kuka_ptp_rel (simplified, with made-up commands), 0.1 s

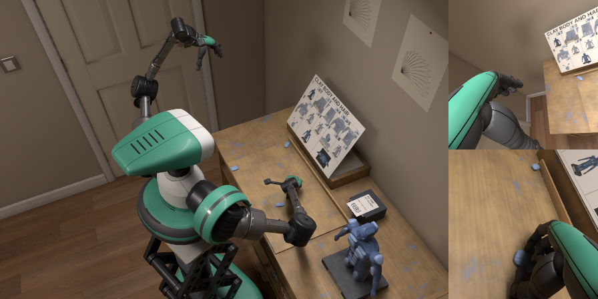R joints 56 34 -88 81 39 -34 36, 517 -72 4, 0 0 -100, 85 52 0, 14, tips 17 26 106, 17 67 107, 6 44 75, -10 40 66, -21 39 60. L joints 106 57 -46 96 79 -115 32, 431 306 629, 0 0 -100, -100 0 0, 96, tips 15 12 123, 21 -106 124, 4 -106 125, -13 -107 122, -28 -104 102. Torso joints 330. Base. Camera -402 -818 1633, 41 54 -74, 73 -67 -9

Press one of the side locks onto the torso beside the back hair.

R: GRIP(12.8)
R: SET_index({index_x 0.4, index_y -0.1, index_z -1.1})
R: SET_middle({middle_x 0.0, middle_y 0.0, middle_z -1.1})
R: SET_little({little_x -0.2, little_y 0.0, little_z -1.0})
